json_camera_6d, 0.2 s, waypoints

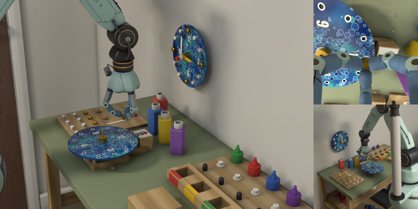R -97 34 1560, 0 91 41, 99 -4 10, 10, tips 0 -13 133, 11 7 134, -11 6 133. Base. Camera 779, 1 -91 -41
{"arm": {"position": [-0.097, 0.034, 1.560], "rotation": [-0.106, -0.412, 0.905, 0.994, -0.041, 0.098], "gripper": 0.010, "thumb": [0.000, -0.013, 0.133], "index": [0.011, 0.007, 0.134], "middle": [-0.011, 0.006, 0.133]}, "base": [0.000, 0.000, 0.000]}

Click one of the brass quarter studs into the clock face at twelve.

{"arm": {"position": [-0.083, 0.052, 1.550], "rotation": [-0.106, -0.406, 0.907, 0.994, -0.043, 0.097], "gripper": 0.000, "thumb": [0.000, -0.006, 0.128], "index": [0.001, -0.001, 0.125], "middle": [-0.001, 0.000, 0.125]}, "base": [0.000, 0.000, 0.000]}
